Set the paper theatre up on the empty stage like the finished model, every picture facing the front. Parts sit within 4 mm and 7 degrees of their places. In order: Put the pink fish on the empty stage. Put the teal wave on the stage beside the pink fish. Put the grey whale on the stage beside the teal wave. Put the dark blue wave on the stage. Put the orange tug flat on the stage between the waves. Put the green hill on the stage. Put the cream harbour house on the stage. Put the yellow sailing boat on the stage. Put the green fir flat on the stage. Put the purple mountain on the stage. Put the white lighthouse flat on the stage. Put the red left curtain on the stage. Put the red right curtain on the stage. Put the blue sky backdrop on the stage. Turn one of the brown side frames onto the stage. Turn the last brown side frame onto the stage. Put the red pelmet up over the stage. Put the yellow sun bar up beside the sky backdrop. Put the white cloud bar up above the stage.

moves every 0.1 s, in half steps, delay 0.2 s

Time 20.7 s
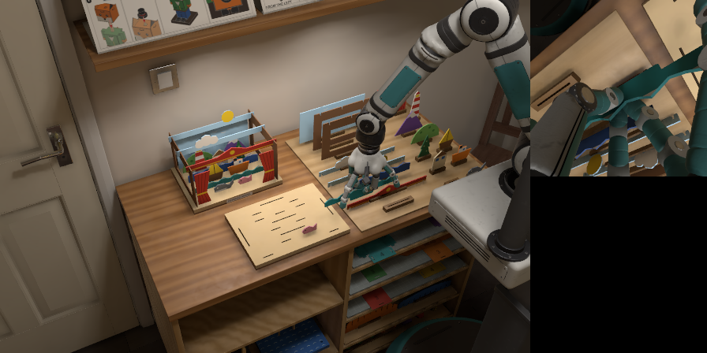C541 R559775545500600501456499590001t500493645i591470644m506508647r494508647l408470644e610628517

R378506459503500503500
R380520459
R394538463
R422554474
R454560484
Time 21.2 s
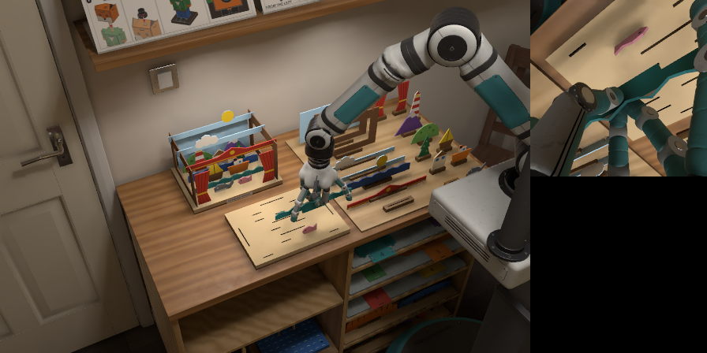C541 R524777534499600503457497590001t500493645i590471645m506508647r494508647l410471645e592640512

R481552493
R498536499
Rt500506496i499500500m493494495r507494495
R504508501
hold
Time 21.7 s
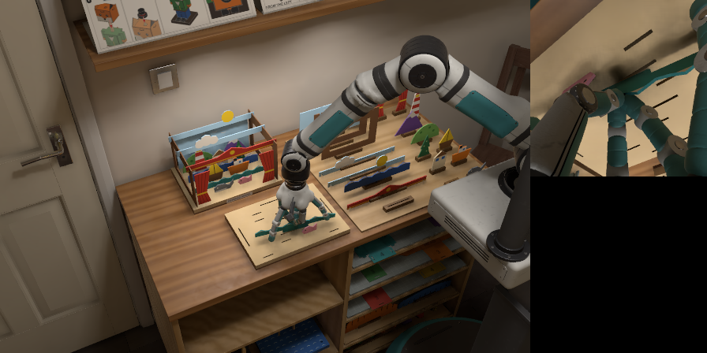C541 R511790529499600503457497590000t500496644i590471645m506506646r494505646l411471645e581653511

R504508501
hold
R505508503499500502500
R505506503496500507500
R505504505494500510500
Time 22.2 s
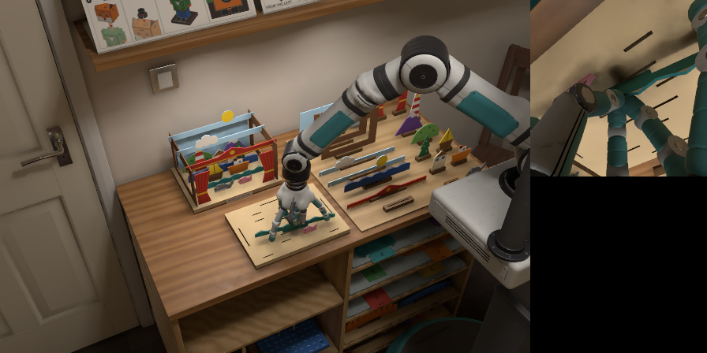C541 R511791529498600503457497590000t500496644i589471645m506506646r494505646l411471645e581654511

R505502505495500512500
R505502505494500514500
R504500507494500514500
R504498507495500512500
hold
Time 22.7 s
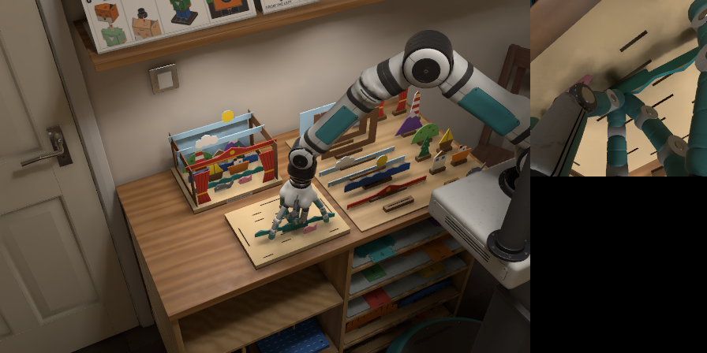C541 R511791530489599498457497590000t500496644i589471645m506506646r494504646l411471645e583651513

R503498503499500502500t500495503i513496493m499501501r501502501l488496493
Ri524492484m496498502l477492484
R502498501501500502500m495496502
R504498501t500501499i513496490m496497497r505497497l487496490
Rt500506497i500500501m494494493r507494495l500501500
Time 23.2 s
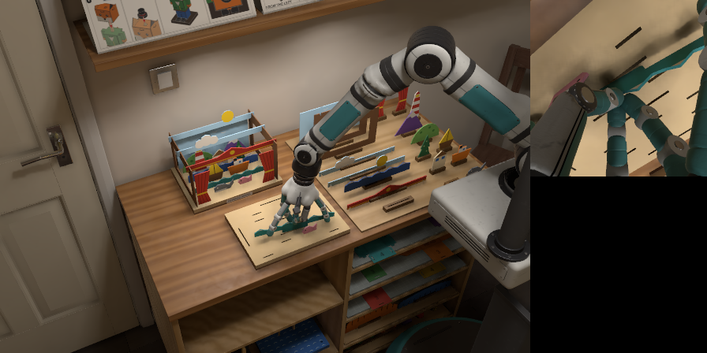C541 R511790531483599495457497590001t500494645i599468640m507507648r493506647l401468640e584650515

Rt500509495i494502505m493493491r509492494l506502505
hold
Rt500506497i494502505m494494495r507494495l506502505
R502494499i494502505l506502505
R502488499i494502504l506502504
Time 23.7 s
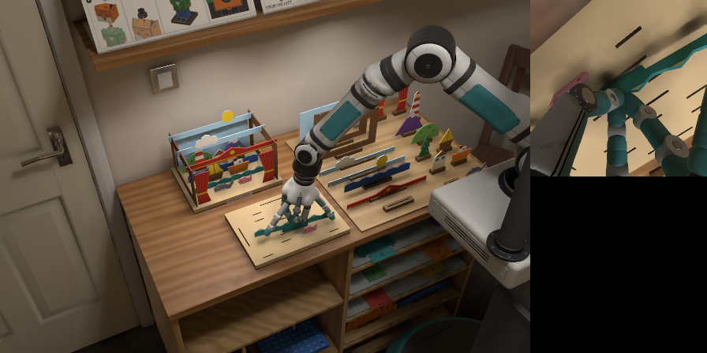C541 R511790531483598496457497590000t500495645i606466635m506505647r494505647l394466635e584650515

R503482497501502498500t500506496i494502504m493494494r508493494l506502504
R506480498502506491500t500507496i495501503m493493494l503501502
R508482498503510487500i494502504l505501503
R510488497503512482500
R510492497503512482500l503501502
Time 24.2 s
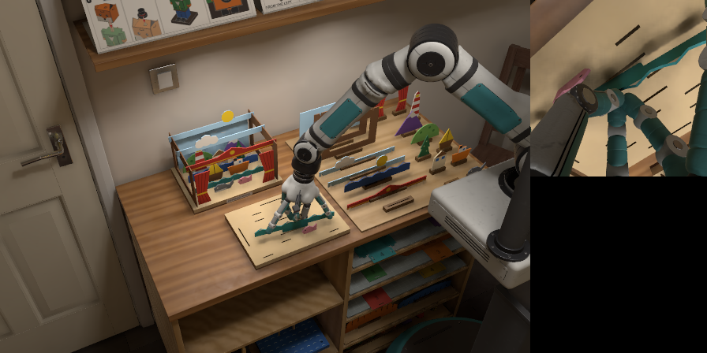C541 R512787531486599497459497591000t500495645i598468640m506506647r494505647l401468641e585648514

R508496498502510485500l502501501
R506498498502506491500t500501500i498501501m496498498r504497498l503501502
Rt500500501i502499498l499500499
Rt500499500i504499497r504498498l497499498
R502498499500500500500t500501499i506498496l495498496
